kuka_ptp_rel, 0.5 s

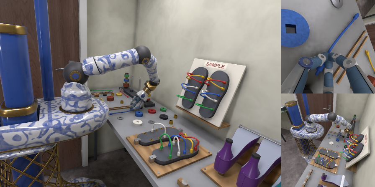R joints 12 67 39 80 -21 80 -85, 442 128 21, -62 7 -79, -31 90 32, 0, tips 0 -6 148, 3 3 147, -6 5 148. Torso joints 537. Base. Camera -50 -770 451, 50 82 -29, 86 -50 9

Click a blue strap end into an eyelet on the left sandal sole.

PTP_REL {A1 -0.05, A2 0.19, A3 -0.08, A4 -0.17, A5 -0.06, A6 -0.01, A7 -0.06}
GRIP(61.5)
